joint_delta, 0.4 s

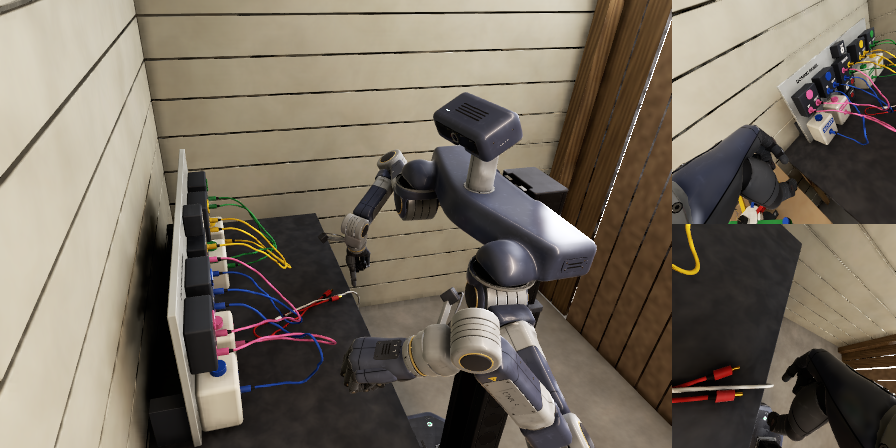R joints 95 83 -123 133 56 -92 151, 211 -339 63, 0 30 -95, -31 -91 -29, 31, tips 14 15 124, 15 78 126, 7 44 74, -10 40 66, -21 39 59. L joints 82 76 -39 100 103 -95 -5, 406 342 386, 12 -25 -96, -88 43 -22, 12, tips 15 -28 124, 16 -66 125, 6 -44 75, -10 -40 66, -21 -39 59. Torso joints 606. Base. Camera 598 864 1014, -22 -83 -51, -97 24 2

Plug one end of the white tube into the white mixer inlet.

R502498478496484500498501t500500500i500500500r500500500l501500499 L500500500500500500500499t500500500i500500500m500500500r500500499l501500499 B500500500
